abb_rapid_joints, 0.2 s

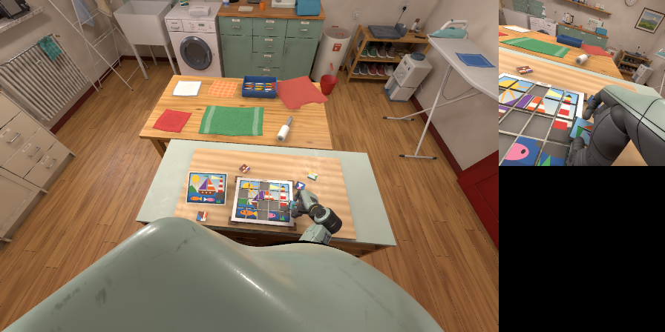R joints -4 -5 105 31 -73 -21, 480 165 58, -17 29 -94, 88 48 -1, 24, tips 22 26 129, 22 85 131, 8 54 76, -14 51 68. Torso joints 744. Base. Head 46 55. Camera 79 52 912, 39 41 -82, 72 -69 0
MoveAbsJ [-3.7,-5.3,104.8,31.3,-73.1,-20.5], vmax, fine, tool0;
g_MoveTo 24.0;
Set_thumb [22.5,26.3,129.1];
Set_index [22.3,85.1,131.0];
Set_middle [8.1,53.8,76.2];
Set_ring [-13.5,51.3,67.6];
Set_torso [743.6];
Set_base [0.0,0.0,0.0];
Set_head [46.1,55.5];

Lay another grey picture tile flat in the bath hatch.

MoveAbsJ [-11.2,-8.5,107.6,22.3,-64.1,-3.4], vmax, fine, tool0;
g_MoveTo 8.9;
Set_thumb [22.6,36.4,125.9];
Set_index [23.8,74.4,127.3];
Set_middle [8.1,53.8,76.1];
Set_ring [-13.5,50.6,68.0];
Set_base [-0.3,0.0,0.0];
Set_head [46.0,55.5];
